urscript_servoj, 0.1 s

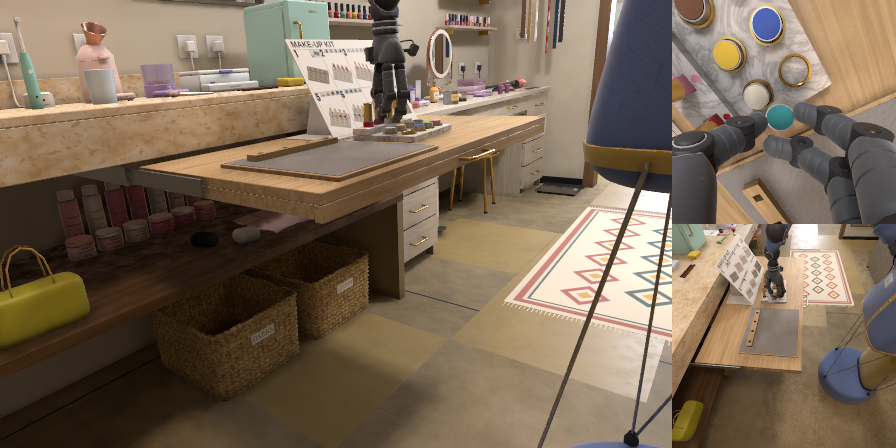R joints 121 28 -123 114 -63 17 18, 697 -113 885, 1 -1 -100, -90 43 -1, 10, tips 0 -28 179, 15 18 178, -15 -9 162. Torso joints 566. Base. Camera -42 780 987, 69 -65 -31, -70 -71 -7
servoj([2.1076, 0.4813, -2.1521, 1.9914, -1.1069, 0.2949, 0.3143])
rq_move(238)
set_thumb([0.000, -0.028, 0.179])
set_index([0.015, 0.018, 0.178])
set_middle([-0.015, -0.009, 0.162])
set_torso([0.566])
set_base([0.000, 0.000, 0.0000])

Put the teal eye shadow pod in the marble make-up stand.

servoj([2.1066, 0.5024, -2.1437, 2.0177, -1.1298, 0.2813, 0.4554])
rq_move(255)
set_thumb([0.000, -0.025, 0.178])
set_index([0.015, 0.014, 0.177])
set_middle([-0.015, -0.009, 0.161])
set_base([0.000, 0.000, -0.0001])
